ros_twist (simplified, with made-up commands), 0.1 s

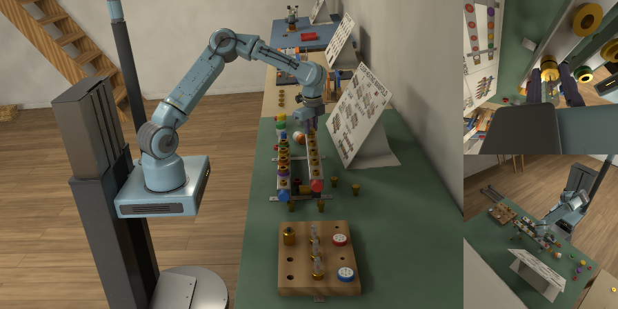R 600 116 957, 0 0 -100, -74 -68 0, 26. Base. Camera 538 -1336 1591, -15 89 -44, 99 11 -11

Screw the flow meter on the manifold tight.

twist: {linear: {x: 0.014, y: -0.028, z: -0.001}, angular: {x: -0.02, y: 0.01, z: -2.21}}
gripper: {position: 0.000}
cmd_vel: {linear: {x: 0.000, y: 0.000}, angular: {z: 0.00}}
